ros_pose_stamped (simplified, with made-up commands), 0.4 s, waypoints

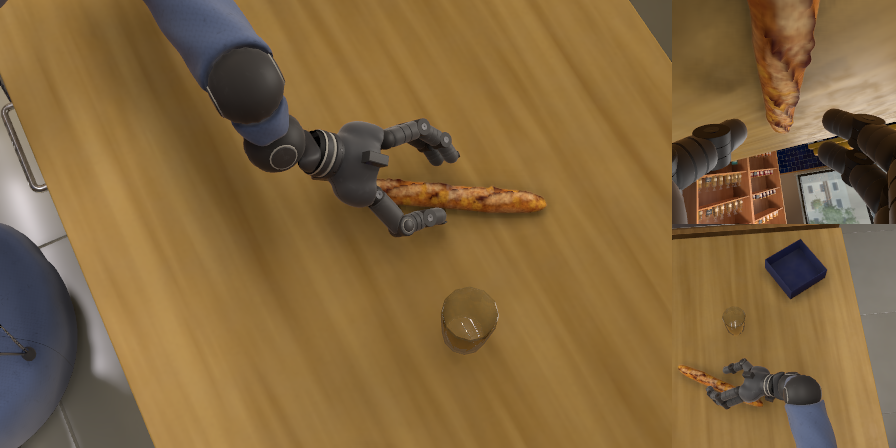R 721 -681 57, 63 -49 -60, 71 67 21, 61, tips 0 -43 176, 15 41 178, -15 41 178. Camera 224 -1089 1454, 24 30 -92, 76 -65 -2
pose: {position: {x: 0.7210, y: -0.6806, z: 0.0575}, orientation: {x: 0.397, y: 0.802, z: -0.086, w: 0.437}}
gripper: {position: 0.0610}
thumb: {thumb_x: 0.0000, thumb_y: -0.0425, thumb_z: 0.1764}
index: {index_x: 0.0152, index_y: 0.0410, index_z: 0.1778}
middle: {middle_x: -0.0152, middle_y: 0.0410, middle_z: 0.1778}

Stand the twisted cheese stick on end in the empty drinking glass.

pose: {position: {x: 0.7300, y: -0.6886, z: 0.0277}, orientation: {x: 0.393, y: 0.803, z: -0.087, w: 0.440}}
gripper: {position: 0.0452}
thumb: {thumb_x: 0.0000, thumb_y: -0.0338, thumb_z: 0.1765}
index: {index_x: 0.0152, index_y: 0.0336, index_z: 0.1779}
middle: {middle_x: -0.0152, middle_y: 0.0335, middle_z: 0.1779}
